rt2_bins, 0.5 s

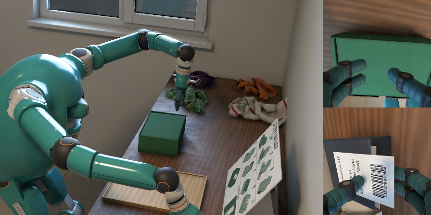R 726 -490 903, 51 0 -86, -86 0 -51, 36, tips 0 -27 145, 12 26 146, -12 27 146. L 505 263 993, -5 -1 -100, 6 -100 1, 29, tips 0 24 146, 12 -22 147, -12 -23 146. Base. Camera 777 -1507 1787, -17 89 -41, 97 22 7

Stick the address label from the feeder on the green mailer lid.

0 125 128 130 128 128 128 214 128 134 128 128 121 128 128 122 128 128 128 128 128 128 128 195 128 128 128 128 128 128 128 128 128 128 128 128
